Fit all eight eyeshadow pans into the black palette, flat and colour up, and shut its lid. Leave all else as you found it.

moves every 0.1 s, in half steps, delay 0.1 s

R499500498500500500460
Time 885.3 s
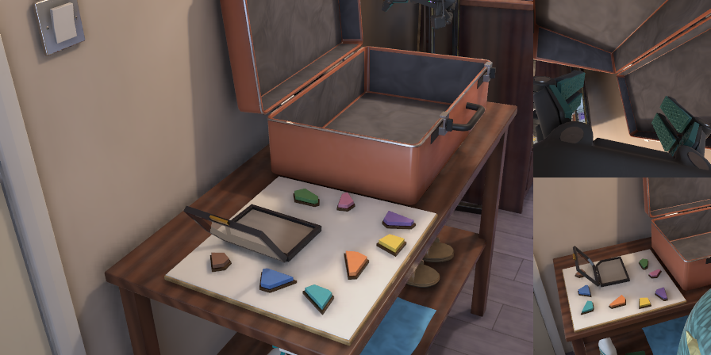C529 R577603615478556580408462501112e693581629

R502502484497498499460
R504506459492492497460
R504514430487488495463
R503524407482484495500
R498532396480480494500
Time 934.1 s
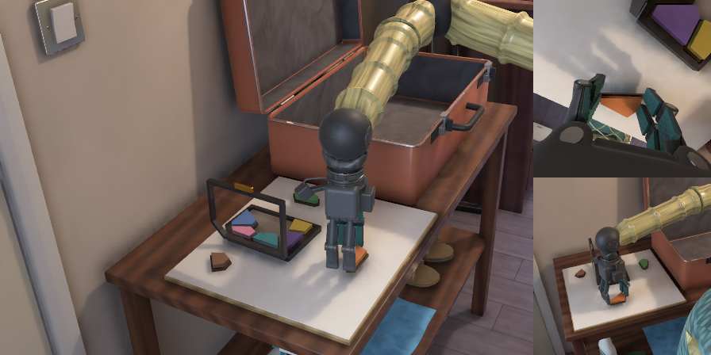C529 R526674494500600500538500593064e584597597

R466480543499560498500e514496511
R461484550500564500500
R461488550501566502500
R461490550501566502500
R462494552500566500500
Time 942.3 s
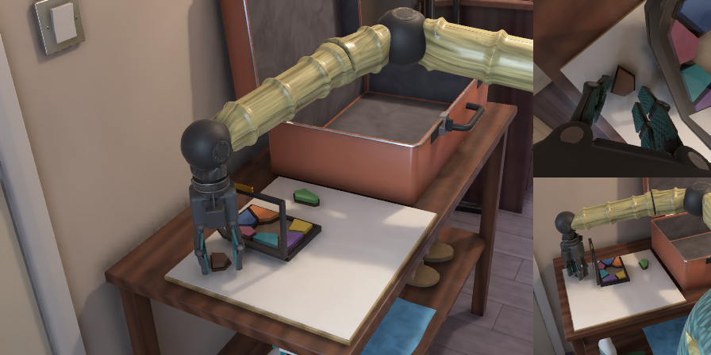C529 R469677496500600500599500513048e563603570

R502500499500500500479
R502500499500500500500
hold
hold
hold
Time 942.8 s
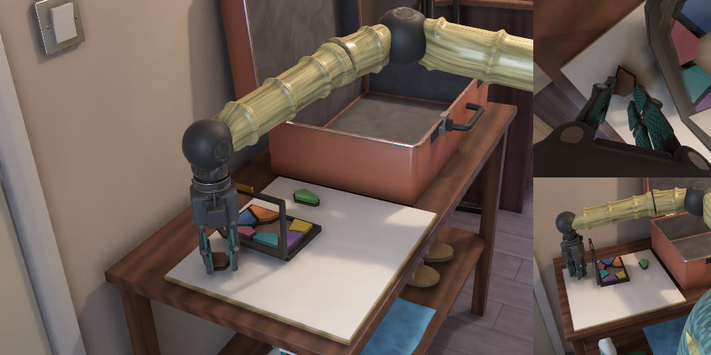C529 R469677496500600500599500513031e563603570

R500498500500500500495
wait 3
R499490498
R499478498500502500500
R500464500500514500500
R498454501500530500500
R493438503500548500500
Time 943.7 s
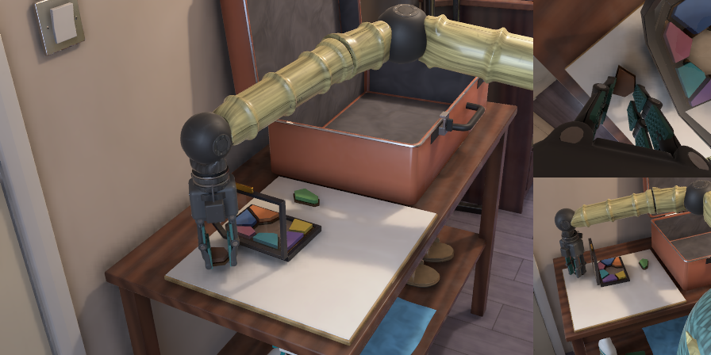C529 R469673496500600500600500509031e563601570

R489426505500560500500
R482418508500564500500
R479420511500566500500
R473424518500566500500
R471426524500566500500
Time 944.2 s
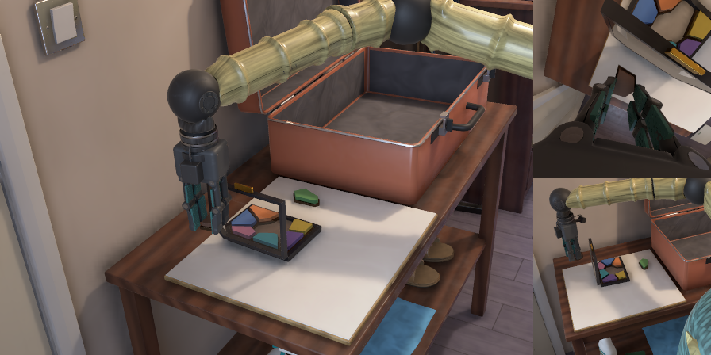C529 R465652498500600500587500451031e564587565

R470428531500566500500
R470434537500564500500
R475440548500564500500
R484448559500566500500
R503462566500566500500
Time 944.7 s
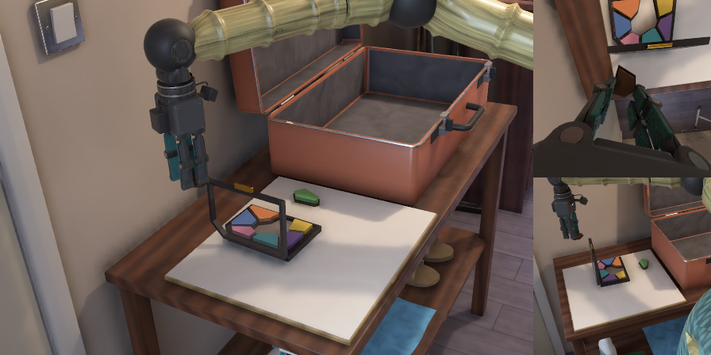C529 R457634509500600500543499410031e565579562

R522478571502566499500e531484545
R541500563502564499500
R554520553500564500500
R561536539500564500500
R562544527500566500500
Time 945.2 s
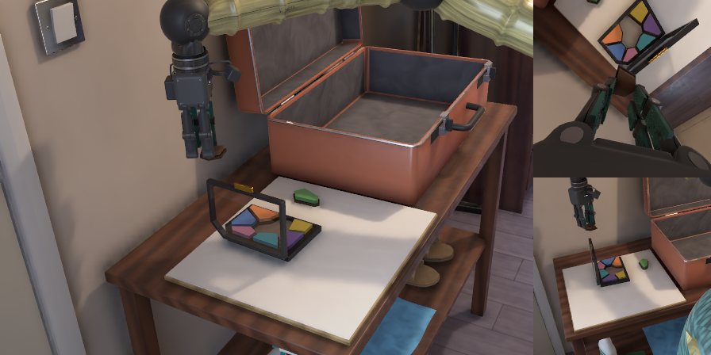C529 R467634525500600500484500401031e576575578

R559552516499566498500
R555558511499566498500
R551564506499566498500
R545568502500566500500
R537570499500566500500
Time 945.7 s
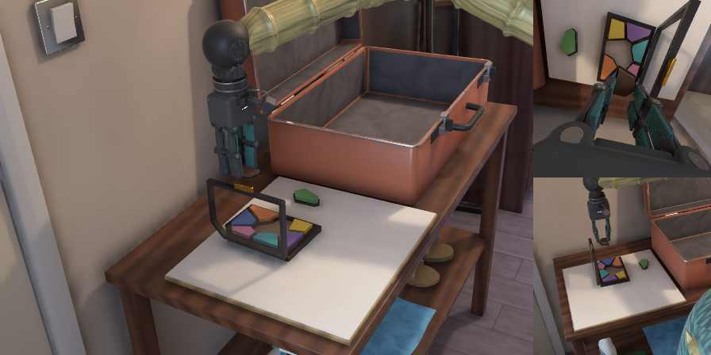C529 R480647529500600500434501425031e584574587

R531574495498564501500
R523574497497562499500
R514570498499558498500
R508552499500544500500
R504536498500530500500
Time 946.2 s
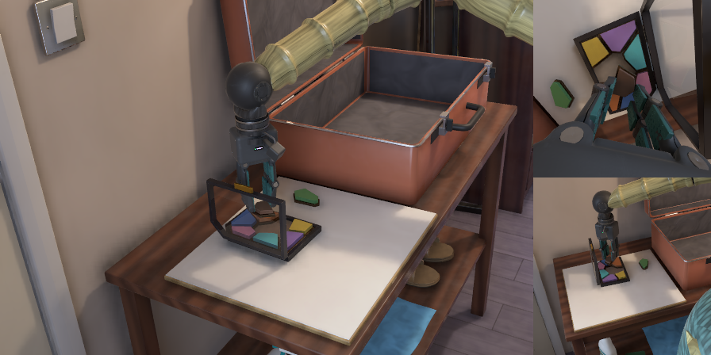C529 R488669528501600500402501478031e585577589

R502516499500514500500
R499504498500504500500
hold
hold
hold
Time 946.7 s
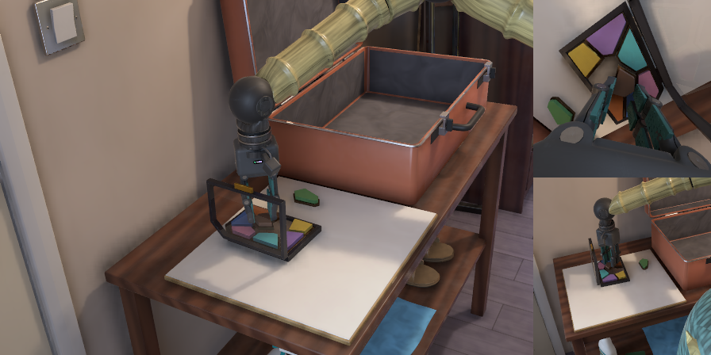C529 R488672528501600500401501487031e584577589

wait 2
R502502499
R502508499500502500500
R502510499500504500500
R500510500
R500510500
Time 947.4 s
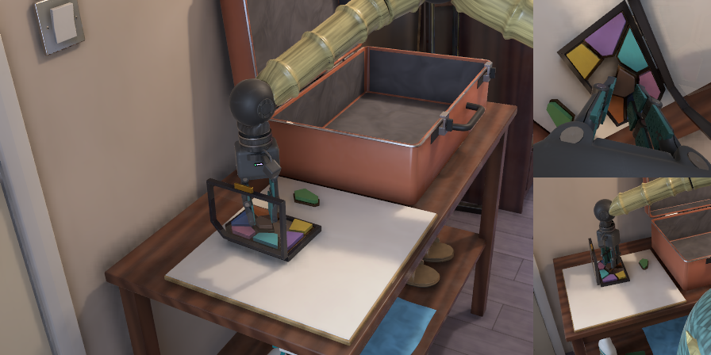C529 R489673528501600500401501489031e584577589

R498508501
R497504499500502500500
hold
R499500498
hold
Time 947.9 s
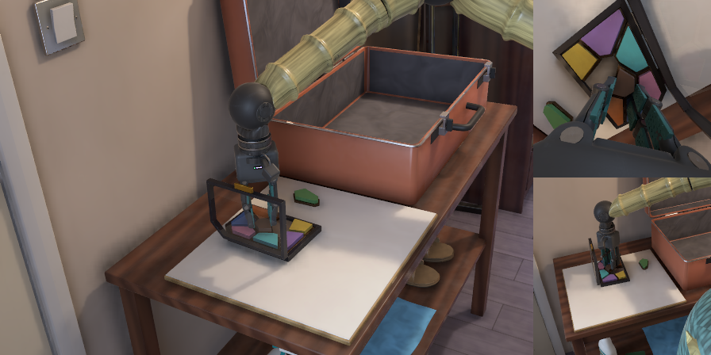C529 R488675528501600500401501490031e584578589

hold
R500502500
hold
hold
hold
R500500500
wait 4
R500500500500500500510
R500500500500500500505
hold
hold
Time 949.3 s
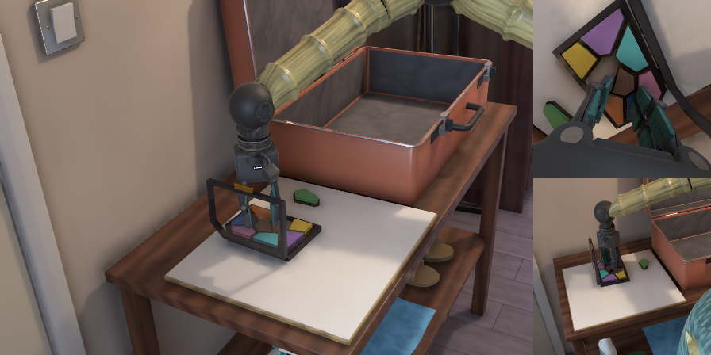C529 R488675528501600500401501490041e584578589

R499500498
hold
R499494498
R500484500
R507478506500496500500
R519478518500488500500
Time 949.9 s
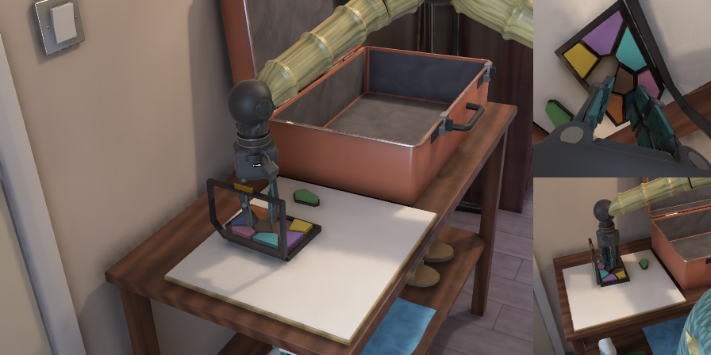C529 R488673528501600500401501490036e584578588

R535480535500478500517
R549484553500472500500
R560492561500466500500
R563500564500464500500
R562506562500466500500
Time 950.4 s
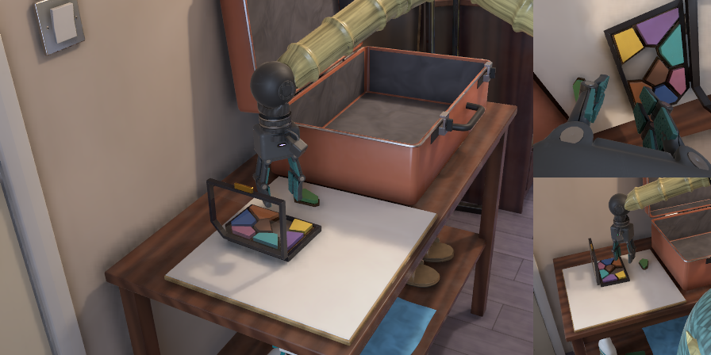C529 R500669540500600500406500466053e595576599

R558510558500468500500
R547514547501474497500
R528518529501482497500
R513516514500488500500
hold
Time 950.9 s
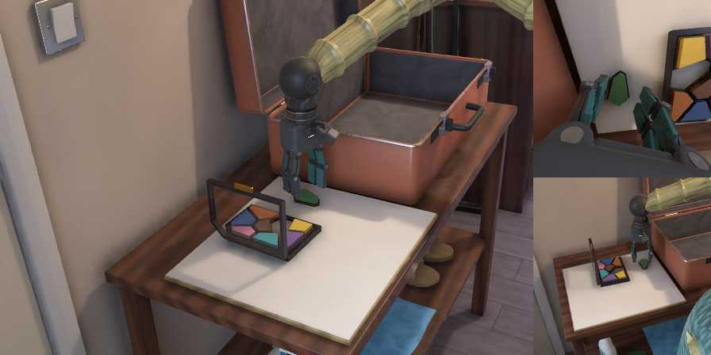C529 R512673552500600500417500445053e609579611

R503502501
R499500498
hold
hold
hold
R499508498502500499497e496510502
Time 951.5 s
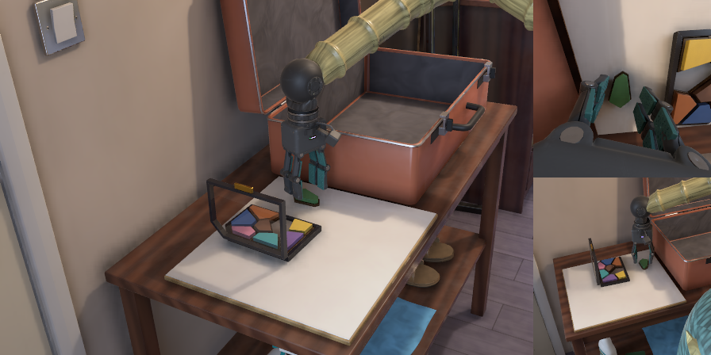C529 R512674553500600500417500444053e610579611

R500518496e492516501
R500520496e493510499
R499514498
R500508500
hold
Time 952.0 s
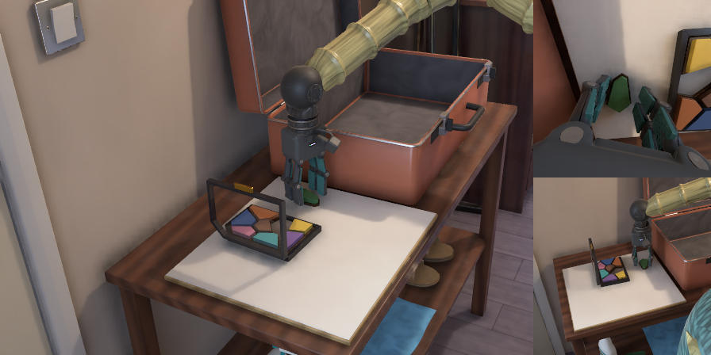C529 R512677552501600500417501443050e609582611

hold
R500498500500500500481
hold
hold
R501500497
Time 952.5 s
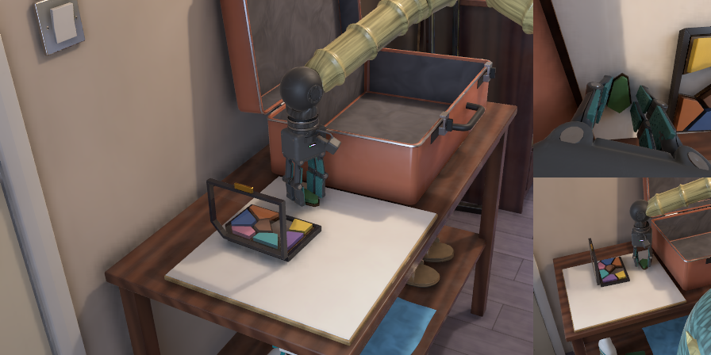C529 R512678552501600500418501443036e609582611

hold
hold
R500500500
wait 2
R500490500
R499478498500502500500
R495466489500516500500
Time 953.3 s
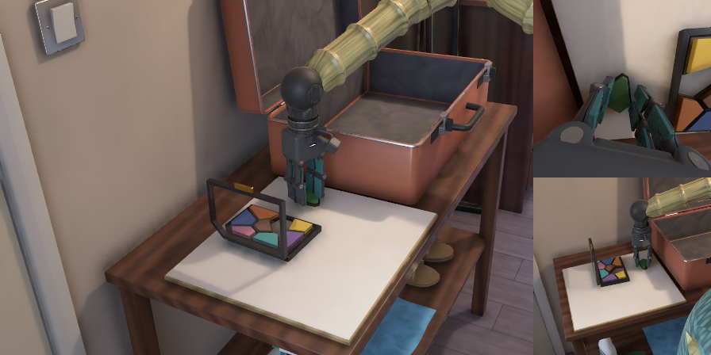C529 R512677552501600500418501443036e609581611

R488462477500532500500
R476466456500546500500
R466474436500558500500
R458486424500566500500
R459494422500566500500
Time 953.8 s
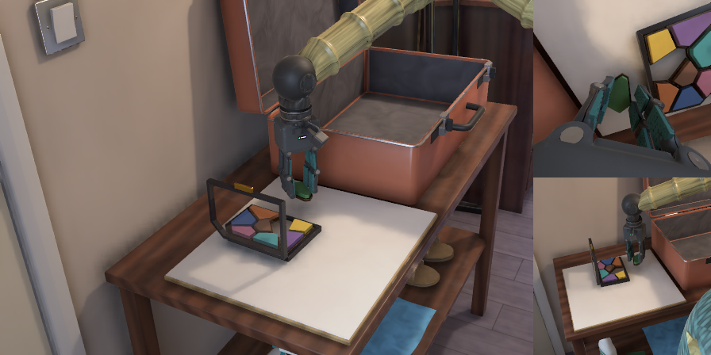C529 R506668542501600500402501480036e600573601

R462504427498562501500
R467510434498556501500
R475516454500544500500
R486518473500530500500
R495512489499516503500
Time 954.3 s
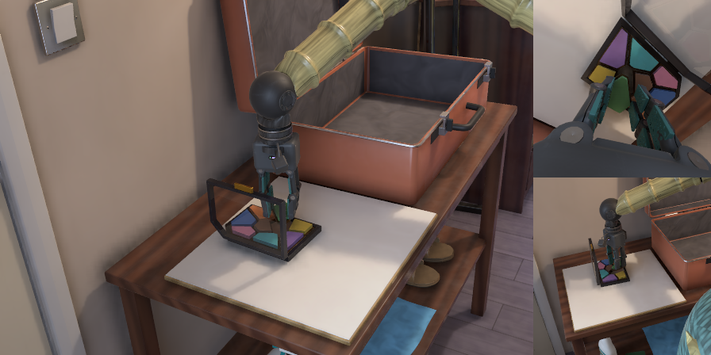C529 R498671526501600500404501529036e588570589

R499504498
R500500500500500500500
R500498500
hold
hold
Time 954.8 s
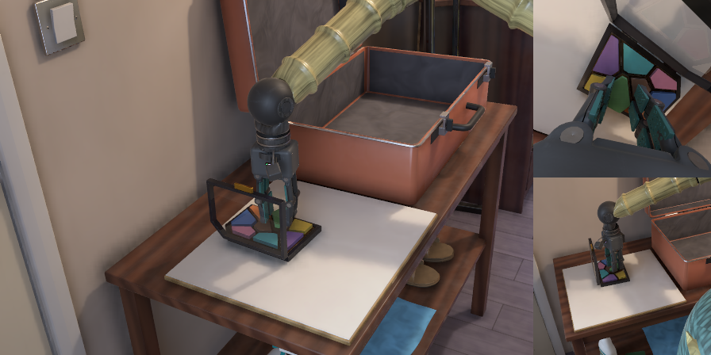C529 R497672525501600500406501533036e588570589

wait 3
R500502500
R500508500
R500510500e498512505
R500510500
R502512499
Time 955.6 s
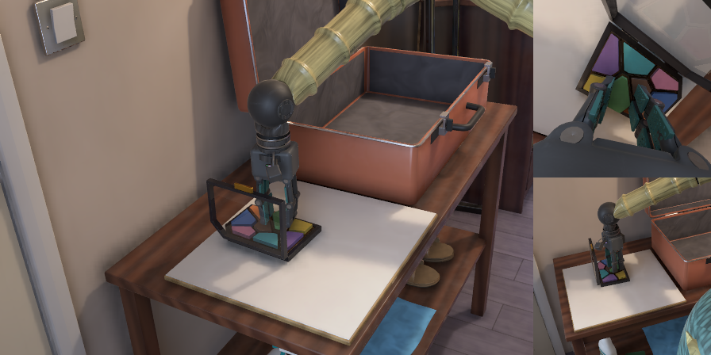C529 R497673525501600500406501533036e588571589

R501510497
hold
R500500500
hold
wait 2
R500500500500500500510
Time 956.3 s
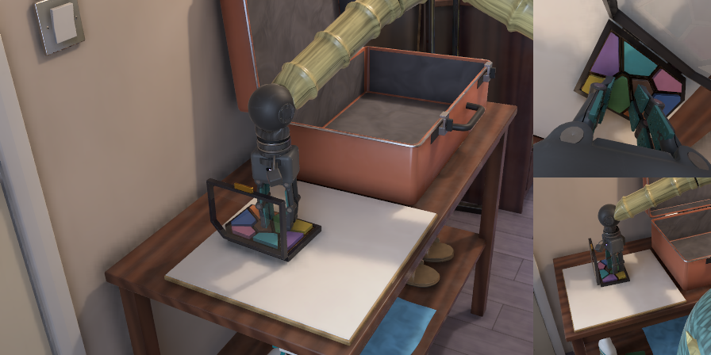C529 R497675525501600500406501533036e587572589

R500500500500500500505
hold
hold
R499496498
R499486498
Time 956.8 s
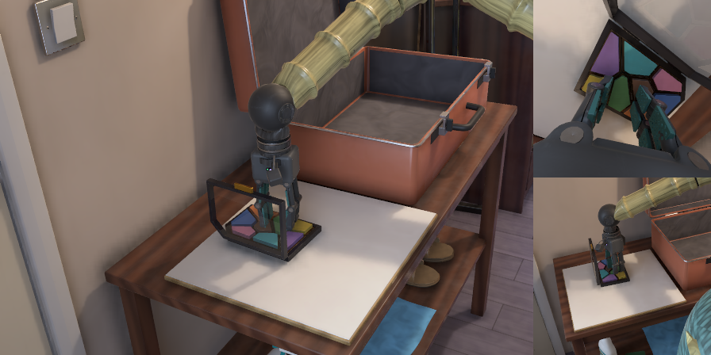C529 R497675525501600500406501533041e587572589

R500472500
R500458500
R500454500
R500458500
R500472500
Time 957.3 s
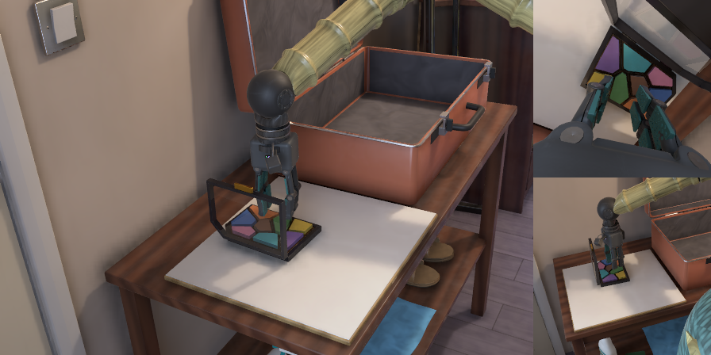C529 R497666525501600500406501533041e590568589

R500488500
hold
hold
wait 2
R499478498507488501473
R497454497515476504500
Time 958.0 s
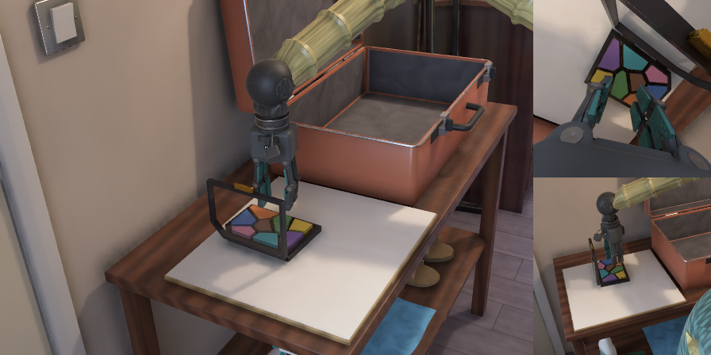C529 R497663525501600500406501533041e590567589

R487428490523466507500
R476418484526458510500
R462420468527454512500
R458432453528452514500
R457448436527452517500e479466442
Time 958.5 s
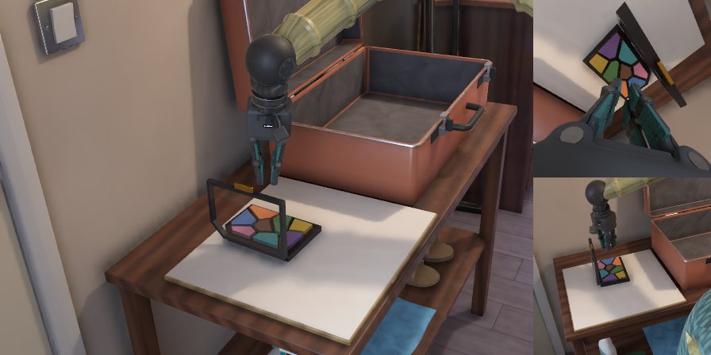C529 R491644521488597520401489496014e589553576

R457464423524454520500e477474442
R463486416520456522500
R470504413518460521500
R481534427510476513500
R489562450
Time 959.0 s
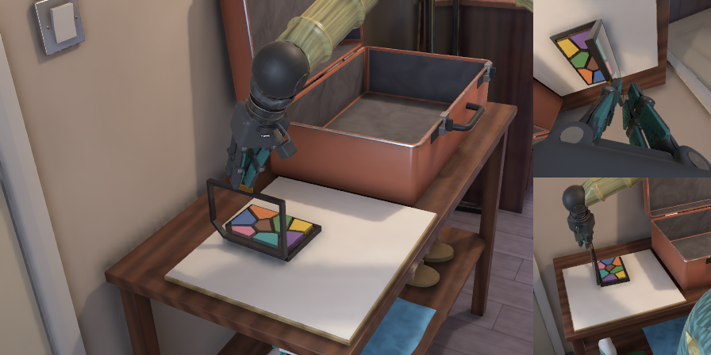C529 R481639500463588529413478455014e582549561

R488574483
R488564507
R505532531
R524504544498498501500
R538492557492496506500
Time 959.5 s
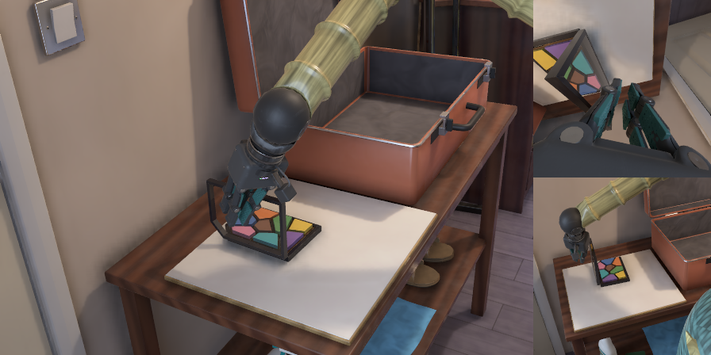C529 R479654499462588529414478454014e578554561

R544498566481494512500
R545506572467490525500e596492615
R545512574459488531500e613482610
R544524570470490522500e590498587
R531538571e557518565
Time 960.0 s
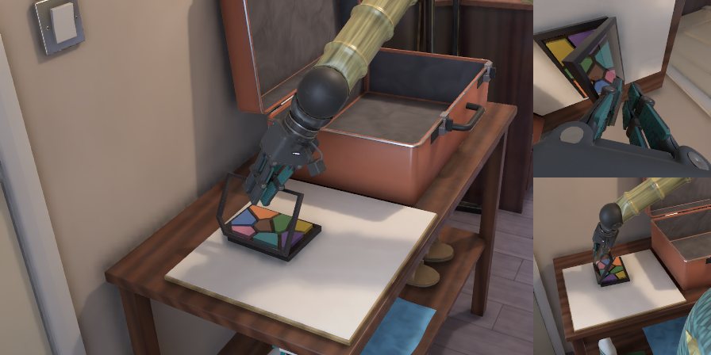C529 R490654516446584507423454455014e599551586

R518548571
R511546565499500498500
R507540547
R505538531
R503530516
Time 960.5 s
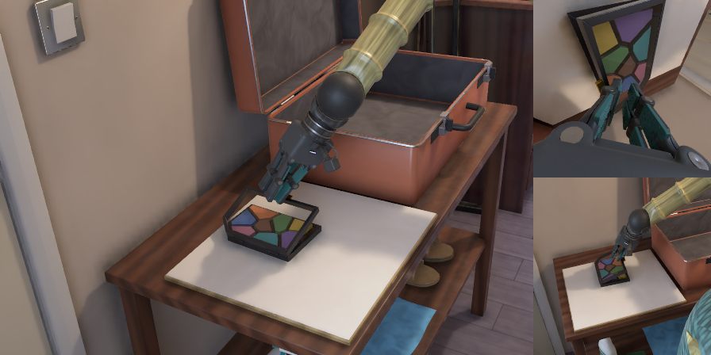C529 R496665533443582501426449457014e608558599

R502518510
R500508504
hold
hold
hold
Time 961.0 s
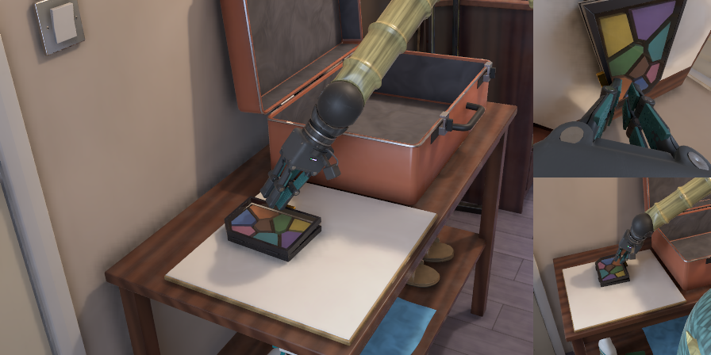C529 R496670536443582501426449457014e608561601

hold
R502504499
R501508497
R500512500
R500514500
R500516500
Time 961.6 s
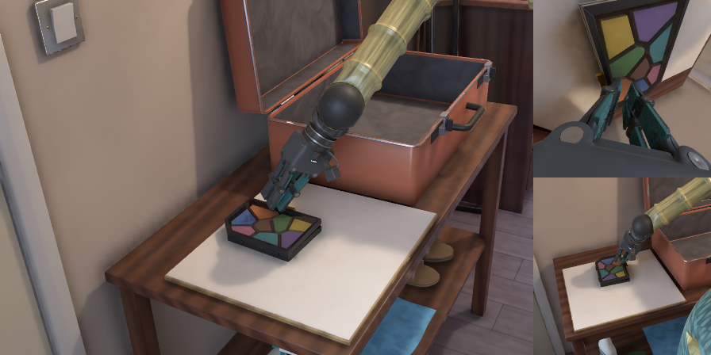C529 R496671536443582501426449457014e608561601

R499518498
R497518499
R497502499
R500500500
R500500500
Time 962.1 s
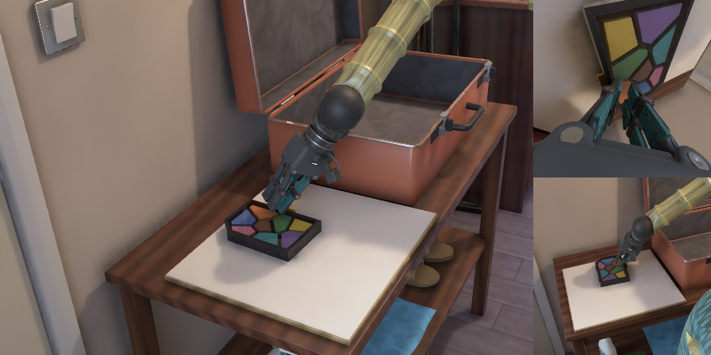C529 R496672536443582501425449457014e608562601

hold
hold
R500488500
R500470500
R504440498
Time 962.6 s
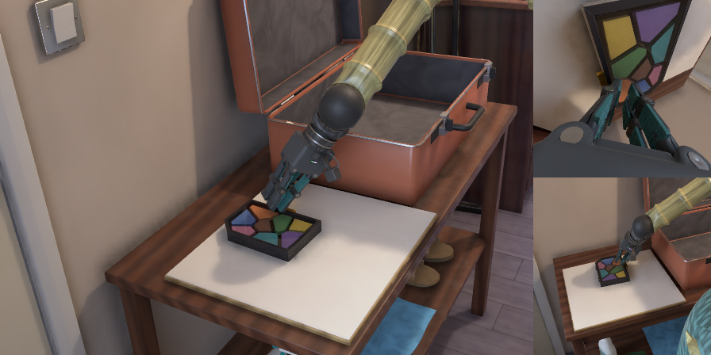C529 R496669536443582501425449457014e609561601

R512416497500500500540
R526400495500500500540
R541402493500500500540
R552414490500500500540
R561432489
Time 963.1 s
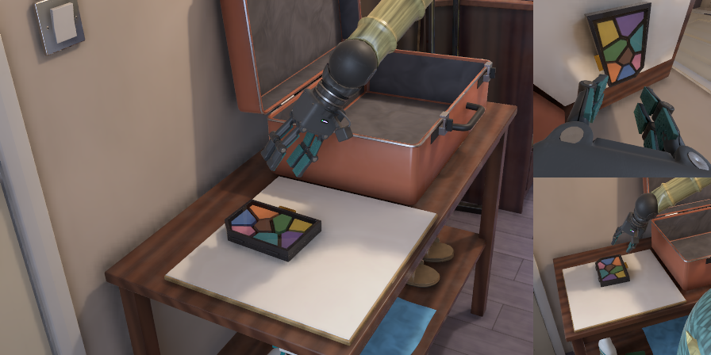C529 R503648535443582501426449457063e620551601

R553452492
R539472494
R520490496
hold
hold
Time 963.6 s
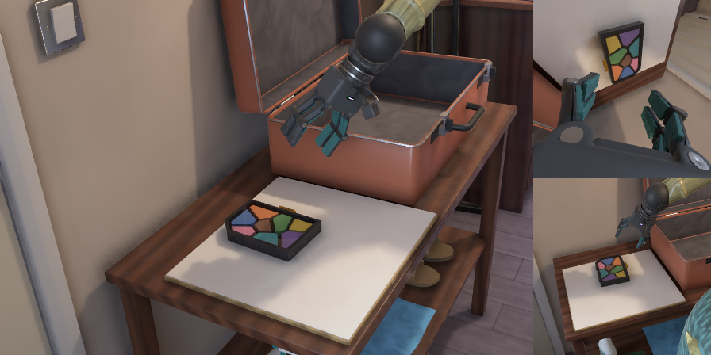C529 R514639533443582501426449457080e632545603

hold
hold
hold
hold
hold
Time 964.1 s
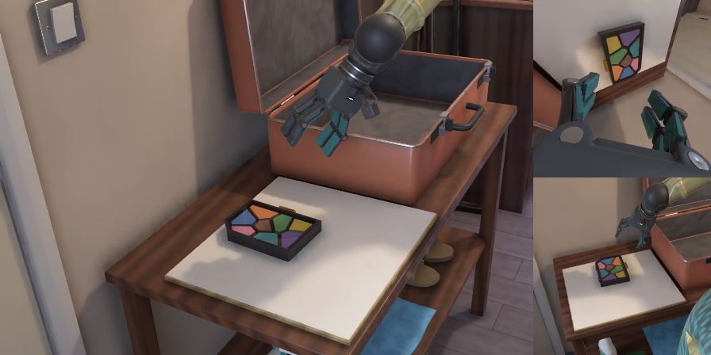C529 R514639533443582501426449457080e632545603

hold
hold
hold
hold
hold
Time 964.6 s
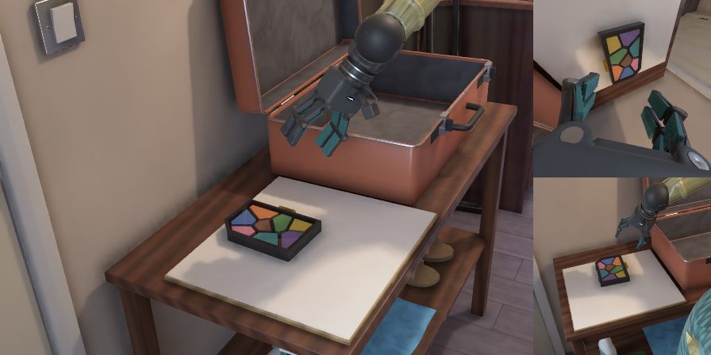C529 R514639533443582501426449457080e632545603

done
